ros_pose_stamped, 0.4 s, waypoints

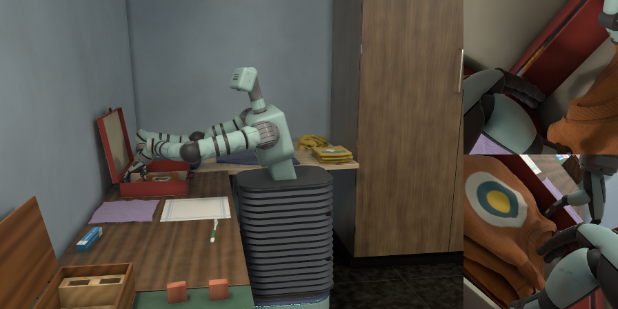R 671 -103 64, 0 11 -99, 0 99 11, 61, tips 13 2 105, 17 76 105, 3 76 105. L 687 45 57, -3 0 -100, -100 0 3, 61, tips 13 -3 104, 17 -76 106, 3 -76 105. Base. Camera 328 1952 625, -5 -97 -23, -100 6 -3
right_pose: {position: {x: 0.6706, y: -0.1028, z: 0.0641}, orientation: {x: 0.002, y: -0.998, z: -0.055, w: 0.001}}
right_gripper: {position: 0.0614}
right_thumb: {thumb_x: 0.0131, thumb_y: 0.0021, thumb_z: 0.1045}
right_index: {index_x: 0.0172, index_y: 0.0765, index_z: 0.1054}
right_middle: {middle_x: 0.0032, middle_y: 0.0758, middle_z: 0.1054}
left_pose: {position: {x: 0.6866, y: 0.0451, z: 0.0574}, orientation: {x: 0.707, y: -0.707, z: -0.010, w: 0.012}}
left_gripper: {position: 0.0607}
left_thumb: {thumb_x: 0.0128, thumb_y: -0.0027, thumb_z: 0.1045}
left_index: {index_x: 0.0174, index_y: -0.0759, index_z: 0.1056}
left_middle: {middle_x: 0.0035, middle_y: -0.0763, middle_z: 0.1052}
base: {forward: 0.0000, left: 0.0000, turn_left: 0.000}

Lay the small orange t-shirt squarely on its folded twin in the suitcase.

right_pose: {position: {x: 0.6540, y: -0.1288, z: 0.1183}, orientation: {x: -0.019, y: -0.999, z: -0.046, w: 0.001}}
right_gripper: {position: 0.0616}
right_thumb: {thumb_x: 0.0129, thumb_y: 0.0027, thumb_z: 0.1042}
right_index: {index_x: 0.0171, index_y: 0.0764, index_z: 0.1054}
right_middle: {middle_x: 0.0029, middle_y: 0.0764, middle_z: 0.1049}
left_pose: {position: {x: 0.6730, y: 0.0486, z: 0.1090}, orientation: {x: 0.707, y: -0.707, z: 0.018, w: -0.014}}
left_gripper: {position: 0.0606}
left_thumb: {thumb_x: 0.0125, thumb_y: -0.0023, thumb_z: 0.1048}
left_index: {index_x: 0.0173, index_y: -0.0765, index_z: 0.1055}
left_middle: {middle_x: 0.0034, middle_y: -0.0763, middle_z: 0.1052}
base: {forward: -0.0001, left: -0.0002, turn_left: 0.000}
